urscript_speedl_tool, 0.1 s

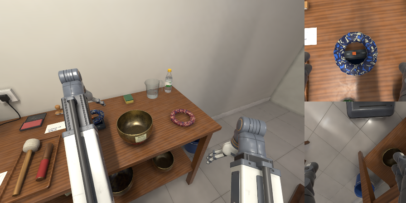R 335 558 296, 0 100 0, -93 0 37, 126, tips 0 -75 146, 12 74 147, -12 74 147. L -358 420 549, -17 90 40, 95 4 30, 126, tips 0 84 140, 12 -83 141, -12 -83 141. Camera 594, 0 57 82, 100 0 0

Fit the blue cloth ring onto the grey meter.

halt
